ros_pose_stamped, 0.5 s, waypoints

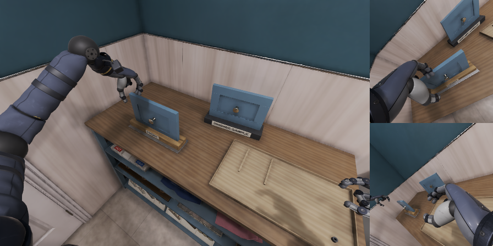R 410 -322 260, 13 97 -19, 99 -11 12, 36, tips 15 21 124, 23 72 126, 6 72 125, -10 40 66, -22 39 60. L 588 371 312, -1 2 -100, -95 30 2, 50, tips 15 -14 125, 24 -79 126, 7 -79 126, -10 -41 66, -22 -39 59. Base. Head 16 43. Camera 130 23 667, 70 20 -68, 28 -96 0
right_pose: {position: {x: 0.4099, y: -0.3218, z: 0.2602}, orientation: {x: -0.549, y: -0.543, z: -0.504, w: 0.386}}
right_gripper: {position: 0.0358}
right_thumb: {thumb_x: 0.0151, thumb_y: 0.0214, thumb_z: 0.1243}
right_index: {index_x: 0.0234, index_y: 0.0722, index_z: 0.1256}
right_middle: {middle_x: 0.0063, middle_y: 0.0722, middle_z: 0.1249}
right_ring: {ring_x: -0.0098, ring_y: 0.0403, ring_z: 0.0662}
right_little: {little_x: -0.0215, little_y: 0.0388, little_z: 0.0596}
left_pose: {position: {x: 0.5882, y: 0.3705, z: 0.3118}, orientation: {x: -0.589, y: 0.808, z: 0.011, w: 0.001}}
left_gripper: {position: 0.0498}
left_thumb: {thumb_x: 0.0152, thumb_y: -0.0143, thumb_z: 0.1247}
left_index: {index_x: 0.0239, index_y: -0.0792, index_z: 0.1255}
left_middle: {middle_x: 0.0068, middle_y: -0.0789, middle_z: 0.1258}
left_ring: {ring_x: -0.0098, ring_y: -0.0406, ring_z: 0.0662}
left_little: {little_x: -0.0216, little_y: -0.0393, little_z: 0.0593}
base: {forward: 0.0000, left: 0.0000, turn_left: 0.000}
head: {pan: 0.281, tilt: 0.752}

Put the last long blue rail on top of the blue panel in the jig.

finished: true
